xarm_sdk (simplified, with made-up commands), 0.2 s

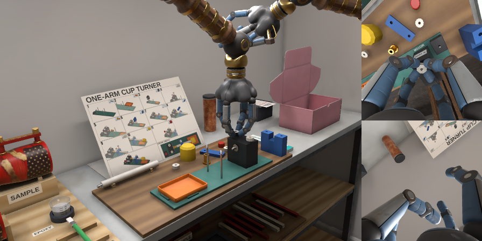R 679 -242 389, 79 21 -58, 56 15 82, 18, tips 0 34 122, 71 16 184, 0 72 179, -77 0 179. L 540 -86 129, 0 1 -100, 21 -98 -1, 20, tips 0 19 178, 19 0 178, 0 -20 178, -20 0 178. Base. Camera -145 686 515, 74 -59 -32, -63 -77 -5
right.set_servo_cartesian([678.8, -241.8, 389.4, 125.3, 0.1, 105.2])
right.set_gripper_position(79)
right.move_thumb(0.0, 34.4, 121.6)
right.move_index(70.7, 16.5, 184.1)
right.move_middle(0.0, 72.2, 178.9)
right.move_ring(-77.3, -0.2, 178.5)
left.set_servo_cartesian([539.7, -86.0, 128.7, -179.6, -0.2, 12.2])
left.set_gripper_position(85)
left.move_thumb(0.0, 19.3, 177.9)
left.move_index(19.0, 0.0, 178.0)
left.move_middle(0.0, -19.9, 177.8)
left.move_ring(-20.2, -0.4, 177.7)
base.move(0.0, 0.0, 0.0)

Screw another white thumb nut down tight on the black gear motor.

right.set_servo_cartesian([678.9, -241.9, 389.2, 125.3, 0.0, 105.2])
right.set_gripper_position(77)
right.move_thumb(0.0, 34.8, 121.4)
right.move_index(70.7, 15.7, 184.4)
right.move_middle(0.0, 71.9, 178.9)
right.move_ring(-77.3, -0.8, 178.7)
left.set_servo_cartesian([539.4, -85.5, 126.9, -179.5, -0.2, 31.7])
left.set_gripper_position(91)
left.move_thumb(0.0, 19.8, 177.7)
left.move_index(19.7, -0.2, 177.9)
left.move_middle(-0.1, -20.7, 177.6)
left.move_ring(-20.8, -0.3, 177.6)
base.move(-0.1, 0.0, 0.0)
